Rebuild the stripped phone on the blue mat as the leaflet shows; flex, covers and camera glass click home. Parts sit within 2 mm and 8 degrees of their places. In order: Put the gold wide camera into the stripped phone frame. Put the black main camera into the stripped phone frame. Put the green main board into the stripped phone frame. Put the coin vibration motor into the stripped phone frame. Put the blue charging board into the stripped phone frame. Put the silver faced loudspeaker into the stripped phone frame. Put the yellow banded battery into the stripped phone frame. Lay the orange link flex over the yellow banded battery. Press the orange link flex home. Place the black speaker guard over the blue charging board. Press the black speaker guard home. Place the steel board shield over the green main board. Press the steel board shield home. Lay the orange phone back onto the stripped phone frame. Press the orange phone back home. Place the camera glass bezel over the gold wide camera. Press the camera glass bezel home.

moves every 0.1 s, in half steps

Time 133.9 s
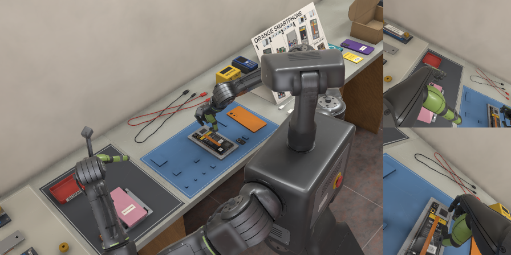C541 R493776562505600494439508579023t517521607i517574609m506544574r490541566l478539559e578708563 L418732479548556567587461470096t515512623i521394624m504394625r487393622l472396602e444743385

R502482498
hold
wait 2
Rt500499501i500501502m500500501
Rt501495508i500508510m499501511
Rt501485516i501520517m498512533
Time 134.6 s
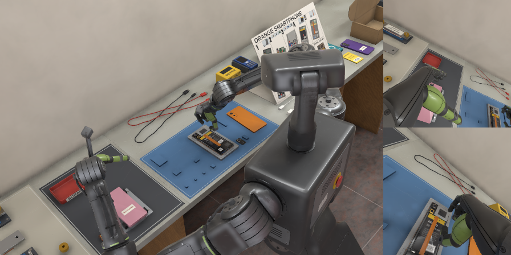C541 R493774562506600494439508579023t517520607i517574609m506544575r490541566l478539559e579708563 L418732479548556567587461470096t515512623i521394624m504394625r487393622l472396602e444743385

Rt500474515i504526514m499541547
Rt499474509i507523506m501555538
Rt498482502m502547519
R502498500t498491499i504505499m502529503
hold
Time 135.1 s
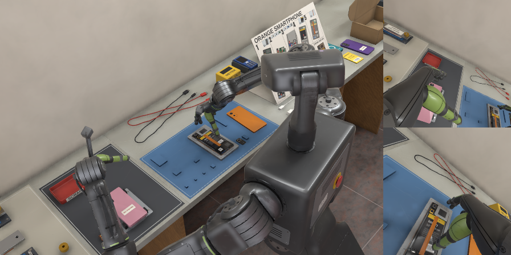C541 R493774562506600494439508579096t516490624i523605624m506598626r490541566l478539559e579708563 L418732479548556567587461470096t515512623i521394624m504394625r487393622l472396602e444743385

hold
R508492503t499512501i500489500m500489499
R517488508500498500500t500511501i500489500
R529486513502482502500t500514501i500489500m500488500
R542488520502462504500t500511500i500491500m500489500
